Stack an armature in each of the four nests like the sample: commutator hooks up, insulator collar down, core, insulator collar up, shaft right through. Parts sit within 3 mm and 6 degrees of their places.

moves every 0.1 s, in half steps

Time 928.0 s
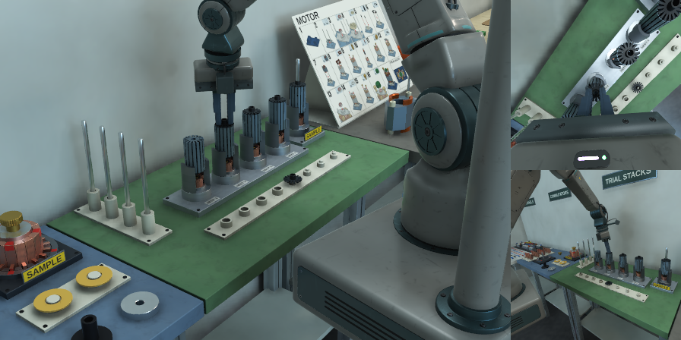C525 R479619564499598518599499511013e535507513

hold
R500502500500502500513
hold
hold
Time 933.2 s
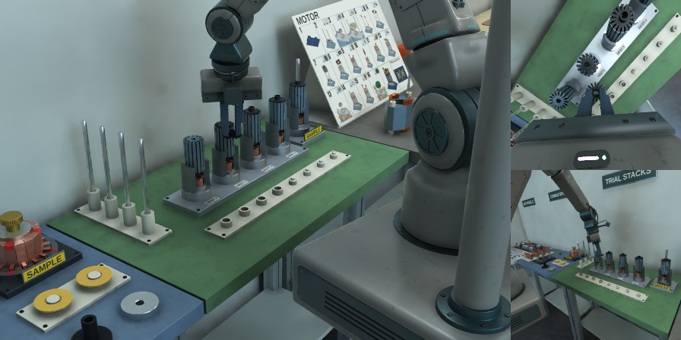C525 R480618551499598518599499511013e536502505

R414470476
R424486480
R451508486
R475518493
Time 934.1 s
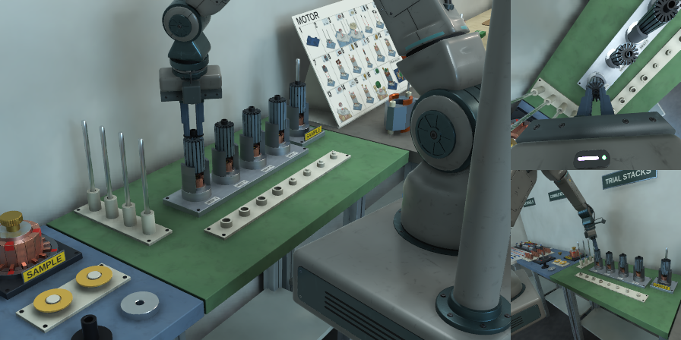C525 R464617546499598518599500511013e527505505

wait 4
R500504500
R498508501
R498512501
R500510500
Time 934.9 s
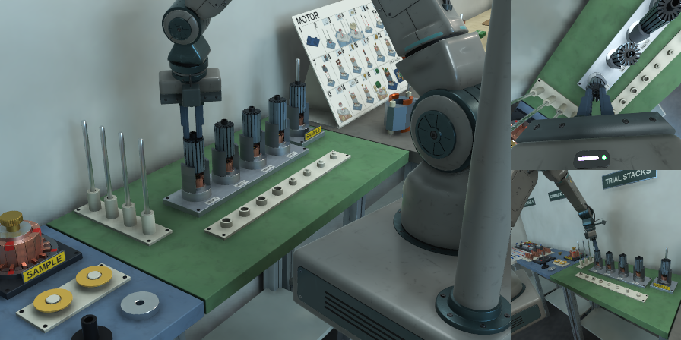C525 R464619546499598518599500511013e527506505

hold
hold
hold
R500500500500500500513
hold
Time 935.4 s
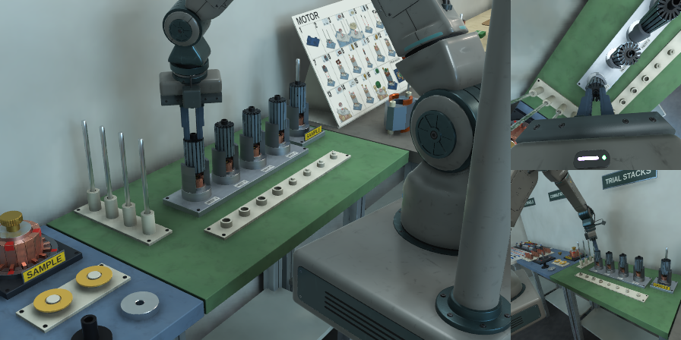C525 R464619546498598518599500511020e526506505

hold
hold
R500498500
R500490500
R498478496
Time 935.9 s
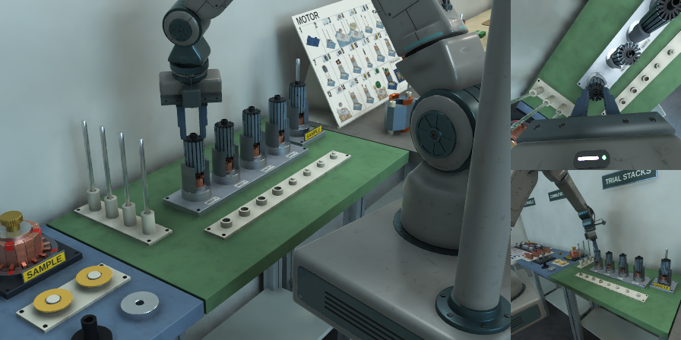C525 R464618546498598518599500511026e527506505

R487464479496498500500
R475456456493494499500
R462454436490492498500
R453454420488490497500
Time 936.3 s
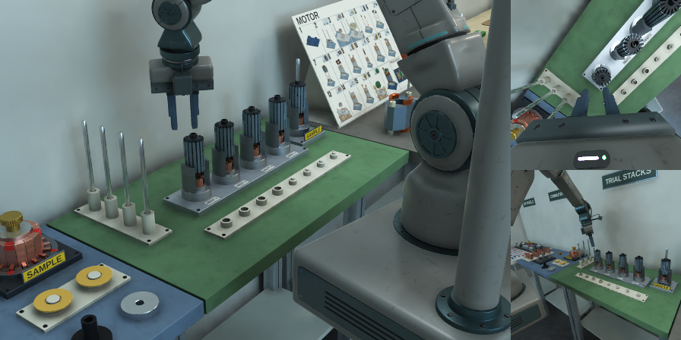C525 R459610539499599514599499514026e528503502

R449456415486490497500e490498487
R448462413486490497500e485502491
R452472416488492498500e481504491
R456482423490492498500
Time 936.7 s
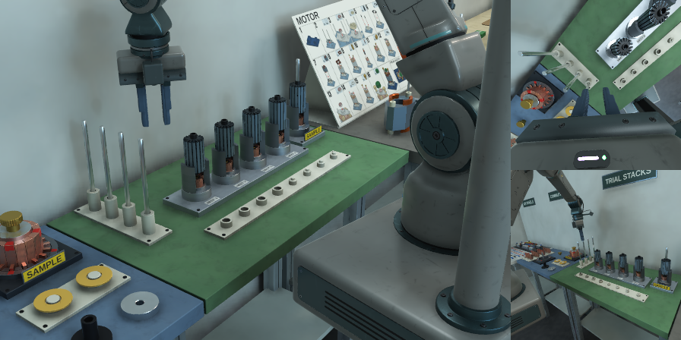C525 R449602521500600505598499521026e525503499

R468496446493494499500
R483508470495498498500
R493510490
R498506496498500501500
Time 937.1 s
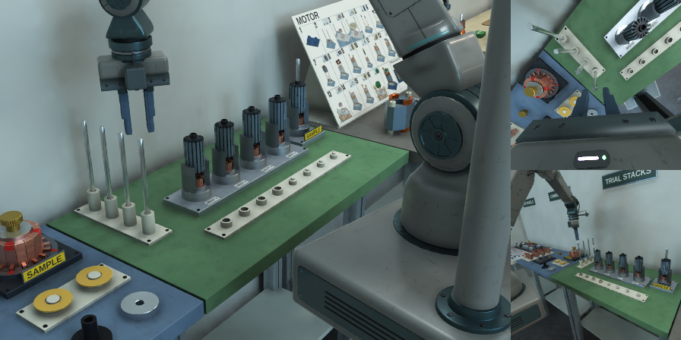C525 R444603514501600501597499523026e521505498

hold
hold
hold
R500512500
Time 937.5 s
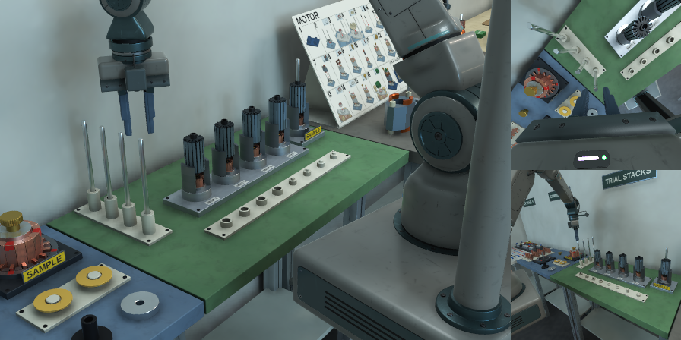C525 R444603514500600501597499523026e521505498

R501526502
R501546502
R500558500
R500552500
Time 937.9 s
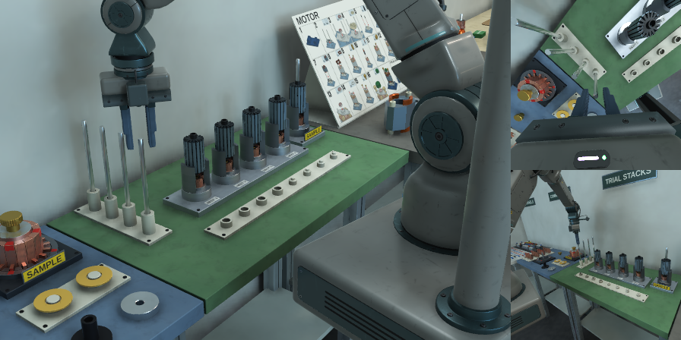C525 R444611514500600501597499523026e518508500

R500534500
R500514500
hold
hold
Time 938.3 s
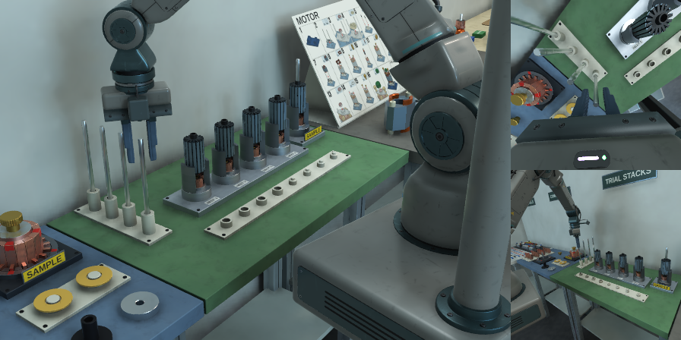C525 R444616514500600501597499523026e517509501

R501500502500500500474
hold
hold
R500498500
hold
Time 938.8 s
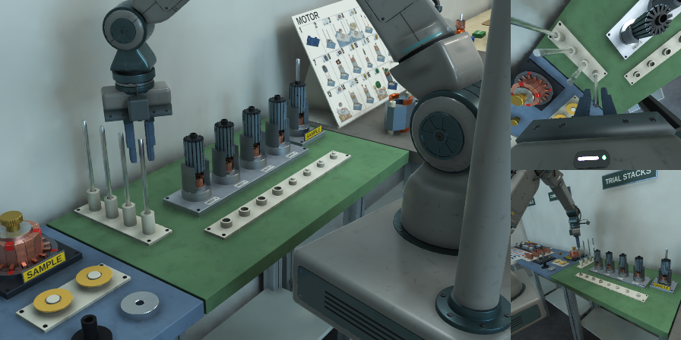C525 R444616514501600501597499523008e517509501

hold
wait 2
R500484500
R500466500
R500436500
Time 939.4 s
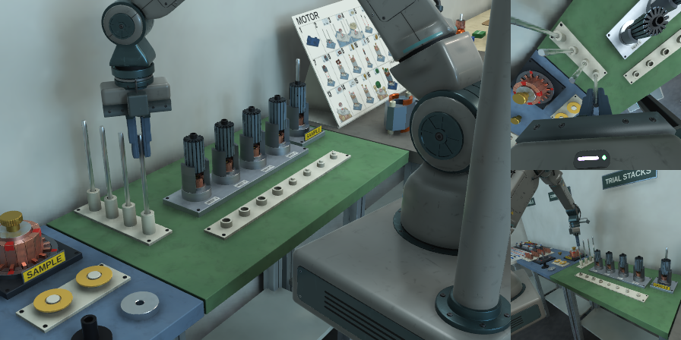C525 R444613514501600501597499523008e518508500

R503414503
R511404517
R522410536e543476495
R534422559e545480505
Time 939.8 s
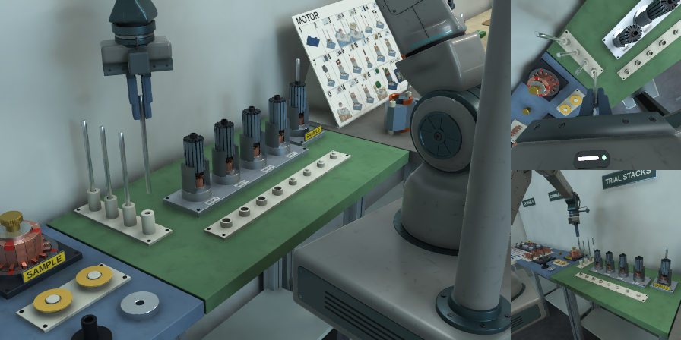C525 R446595517500600501597500523008e525502497

R545430575
R551438585
R553446588
R551454589
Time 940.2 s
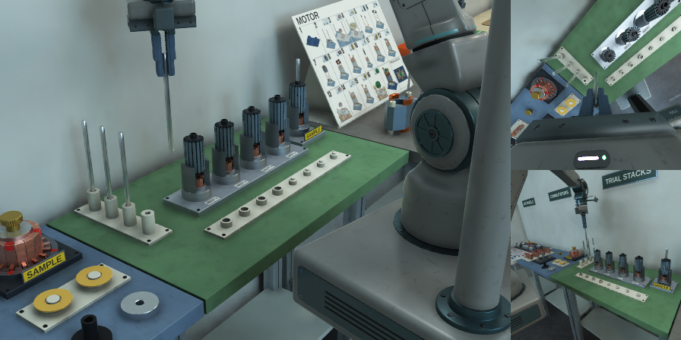C525 R456582533500600500597500523008e533499499

R548466582
R536486559
R521504534
R508508514
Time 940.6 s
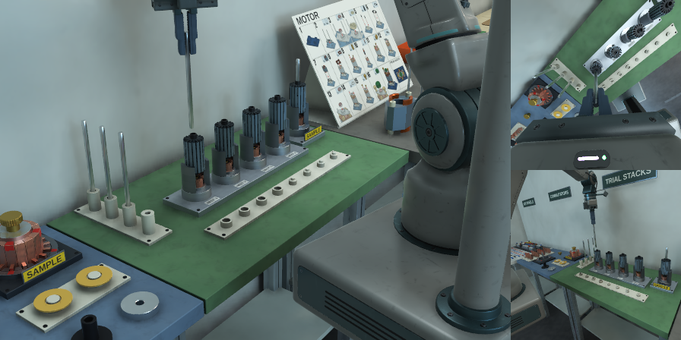C525 R464578546500600500597500523008e537499501

hold
R500500500
hold
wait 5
R500506500
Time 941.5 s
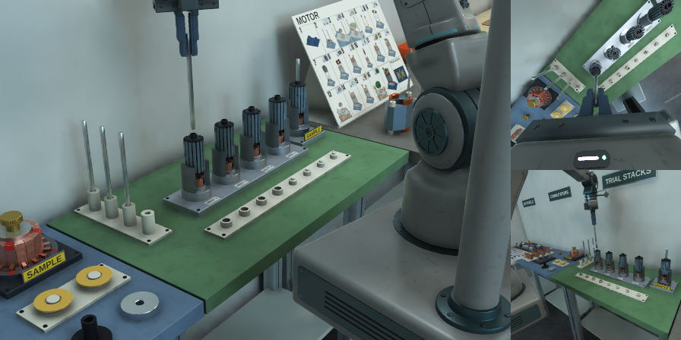C525 R464579546501600501597499523008e537499502

R498516501
R500524500
R500526500
R500524500
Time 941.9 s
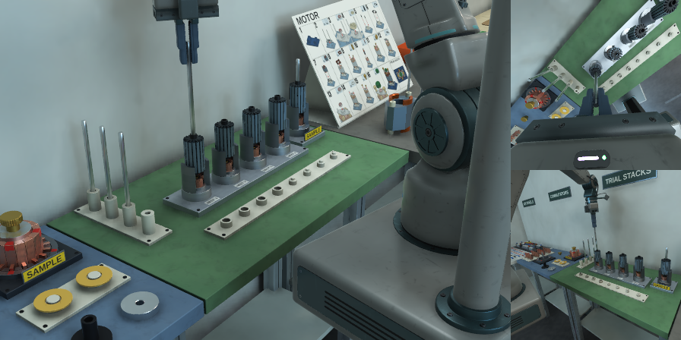C525 R464583546501600501597499523008e536500502

R500524500
hold
hold
hold
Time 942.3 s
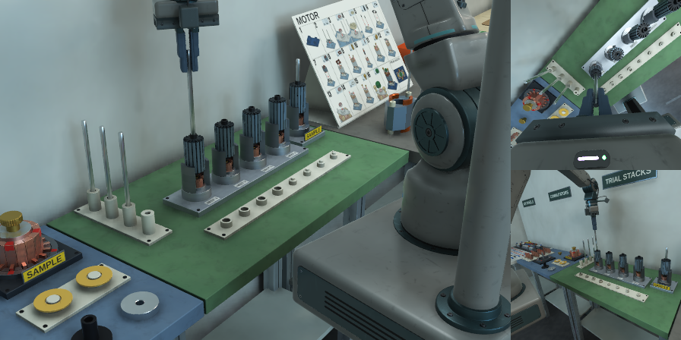C525 R464586546501600501597499523008e536501503

R500500500
R500502500
R500512500
R502524499
R500546500e496510517
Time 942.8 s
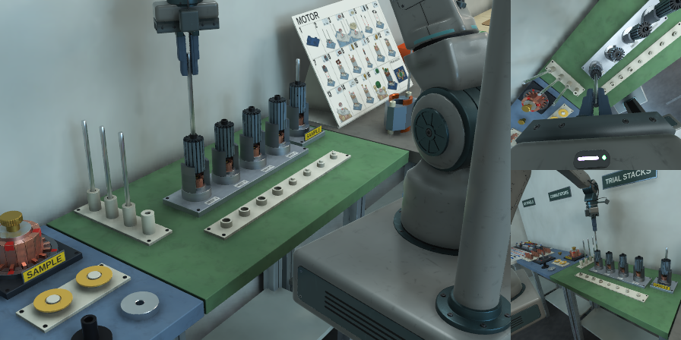C525 R464589546501600501597499523008e535501504

R500560500e493516520
R500564500e489516520
R501558497e487516516
R499552498e487514516
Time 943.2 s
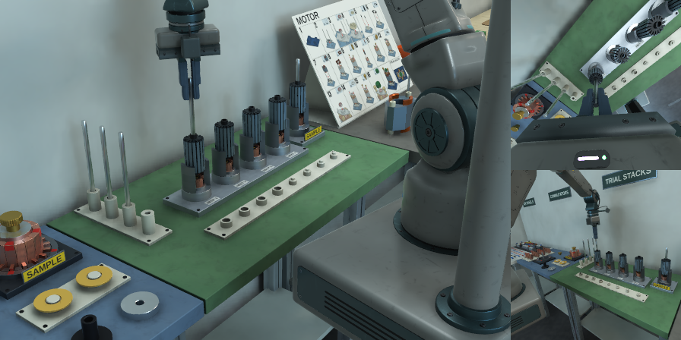C525 R464601546501600501597499523008e533504508

R500554500e487516516
R501550502e487516516
R502546499e489516515
R500534500
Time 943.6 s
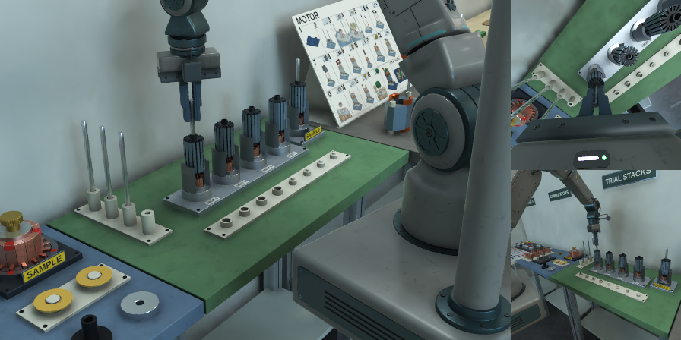C525 R464611546501600500597499523008e531508511

R500524500
hold
hold
hold
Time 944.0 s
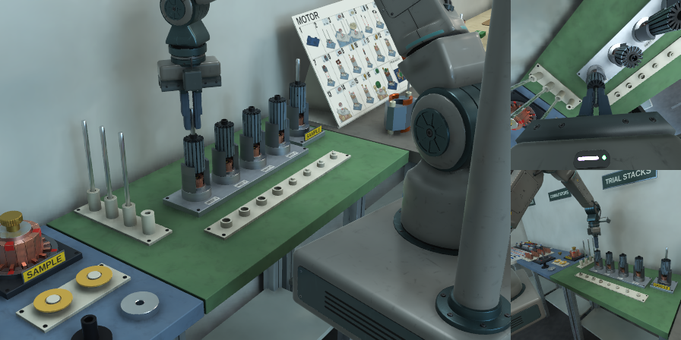C525 R464614546500600501597499523008e530509512

R500500500500500500518
hold
hold
hold
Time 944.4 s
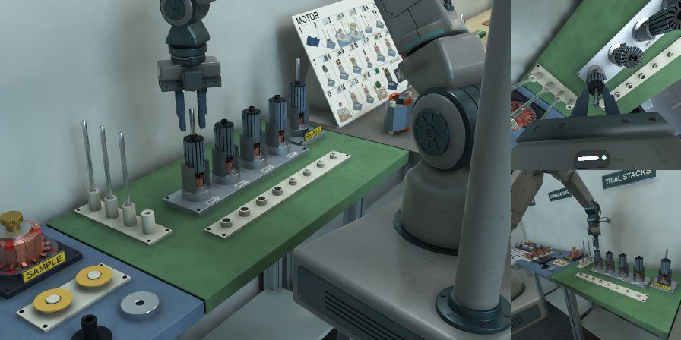C525 R464614546500600501597499523026e530509512

R500494500
R500482500
R500460500
R499436498
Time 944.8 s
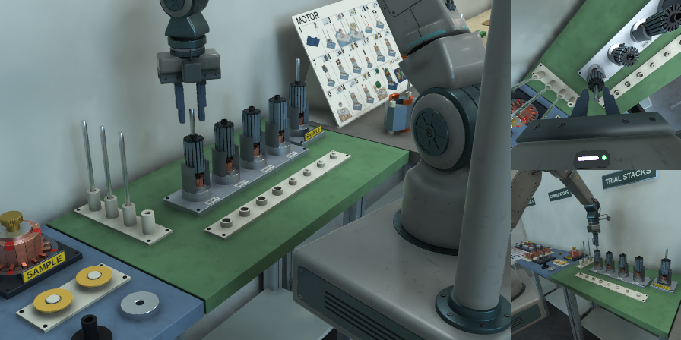C525 R464609546500600501597499523026e531508511

R488428488
R465436469
R442454451
R426470438
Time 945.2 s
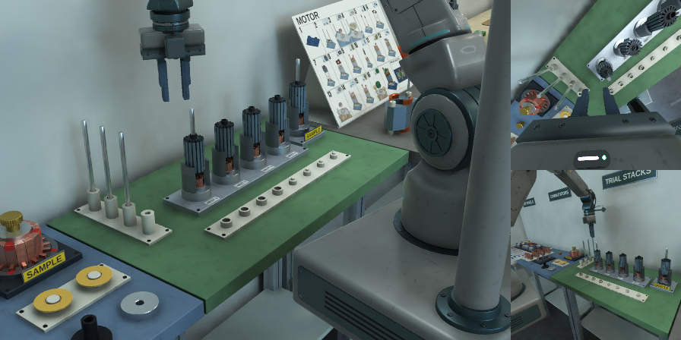C525 R456597539500600501597499523026e530504506

R420484430
R418496428
R422510433e448526494
R433526444
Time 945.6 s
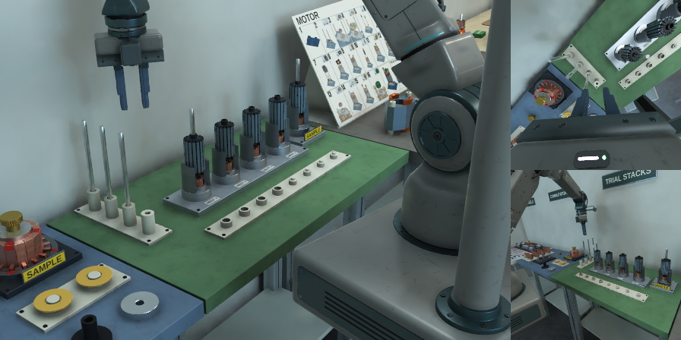C525 R439597526501600501597499523026e520508503

R452534459
R475532478
R492522492
hold
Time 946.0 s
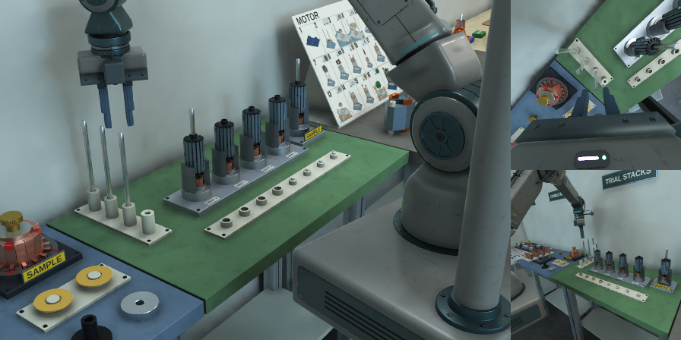C525 R434603521501600501597499523026e514512503

hold
R500500500
hold
hold
R500512500
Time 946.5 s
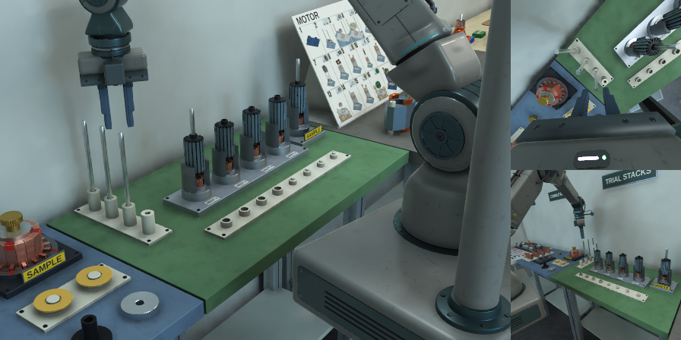C525 R434603522500600501597499523026e514512503

R500528500
R500548500500498500500
R500556500
R503550501
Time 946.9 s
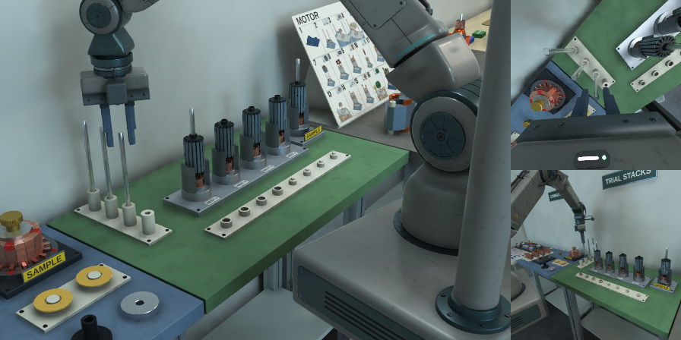C525 R434613521501600501597499524026e511515504

R501532502
R500514500
hold
hold
